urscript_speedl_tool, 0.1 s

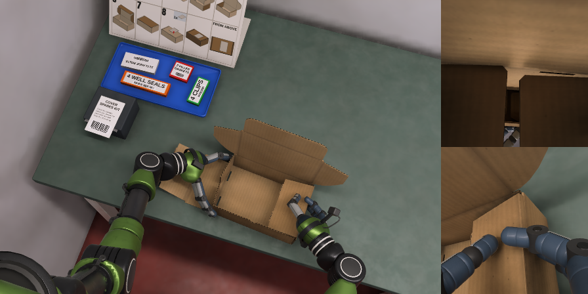R 224 1280 327, -3 63 78, 83 44 -33, 18, tips 0 -24 145, 12 -2 136, -12 26 147. L 12 1337 391, 77 55 -31, 38 -1 93, 126, tips 0 85 138, 12 -87 139, -12 -89 137. Base. Camera 2218, 0 94 35, 100 0 0

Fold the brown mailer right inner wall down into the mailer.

speedl(in_tool([0.000, 0.000, 0.000, 0.00, 0.00, 0.00]), a=5) # right
rq_move(168) # right
set_thumb([0.000, 0.017, -0.006]) # right
set_index([0.000, 0.075, 0.001]) # right
set_middle([0.000, 0.011, 0.002]) # right
speedl(in_tool([0.000, 0.000, 0.000, 0.00, 0.00, 0.00]), a=5) # left
rq_move(0) # left
set_thumb([0.000, 0.000, 0.000]) # left
set_index([0.000, 0.000, 0.000]) # left
set_middle([0.000, 0.000, 0.000]) # left
set_base([0.000, 0.000, 0.00])
